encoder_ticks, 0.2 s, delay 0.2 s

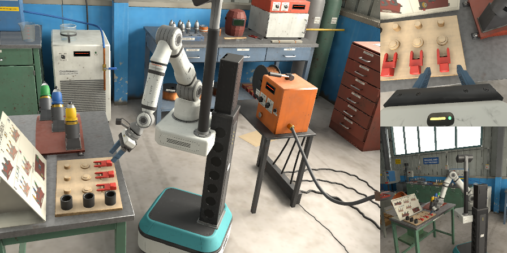R joints -82 33 127 -106 29 -32, 233 490 65, 52 36 -78, 58 -82 0, 66. Torso joints 486. Base. Camera -521 1813 999, 26 -85 -45, -94 -33 8
1116,2422,3490,841,2374,1681,66,486,0,0,2048

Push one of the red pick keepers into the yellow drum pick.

1122,2437,3483,818,2373,1700,46,486,0,0,2048
